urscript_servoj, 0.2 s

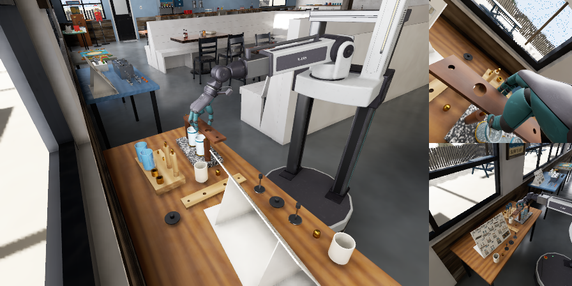R joints 27 85 84 10 -49 -16, 662 -267 221, 0 1 -100, 97 -25 0, 50, tips 16 13 122, 24 78 123, 7 78 123, -8 28 65, -17 31 56. Torso joints 707. Base. Camera 1251 397 683, -60 -60 -53, -69 72 -4
servoj([0.4706, 1.4891, 0.084, 0.1756, -0.8614, -0.2822])
rq_move(117)
set_thumb([0.016, 0.013, 0.122])
set_index([0.024, 0.078, 0.123])
set_middle([0.007, 0.078, 0.123])
set_ring([-0.008, 0.028, 0.065])
set_little([-0.017, 0.031, 0.056])
set_torso([0.707])
set_base([0.000, 0.000, 0.0000])

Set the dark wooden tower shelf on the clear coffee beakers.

servoj([0.5529, 1.4829, 0.088, 0.2104, -0.8637, -0.3501])
rq_move(157)
set_thumb([0.017, 0.036, 0.116])
set_index([0.023, 0.064, 0.122])
set_middle([0.006, 0.066, 0.120])
set_ring([-0.008, 0.028, 0.063])
set_little([-0.016, 0.031, 0.058])
set_base([0.000, 0.000, 0.0001])
